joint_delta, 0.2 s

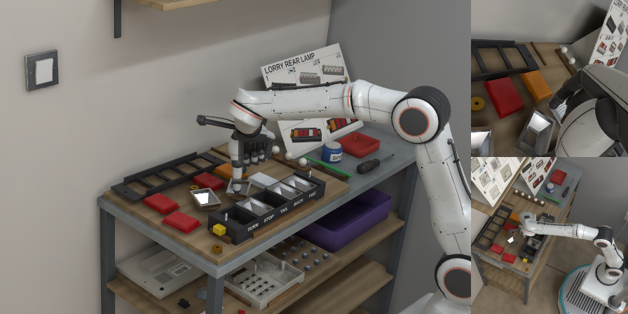R joints -16 21 87 -60 73 64, 704 64 83, 0 -1 -100, 61 -79 1, 60, tips 21 11 177, 21 122 178, 9 62 105, -14 57 94, -31 56 84. Torso joints 384. Camera -462 1258 969, 63 -63 -45, -68 -73 7

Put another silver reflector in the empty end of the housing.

R499497505497495510500t500500500i500500500m500500500r500500500l500500500
